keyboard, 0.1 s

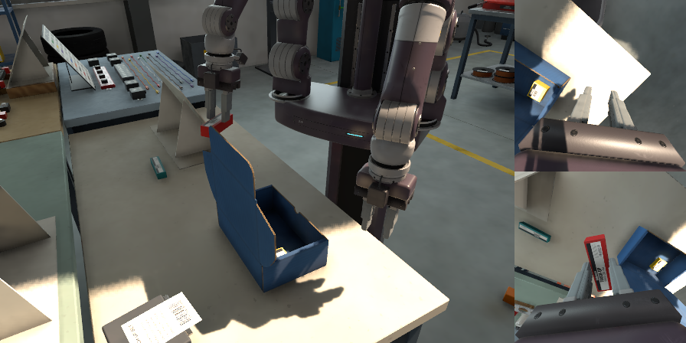R -112 346 862, -10 99 -5, 91 7 -42, 33. L 222 465 550, 0 100 1, 81 0 -59, 32. Base. Camera 1404, -2 52 86, 100 3 0

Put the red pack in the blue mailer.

R> d20 f1 s15 e3 l1 x8
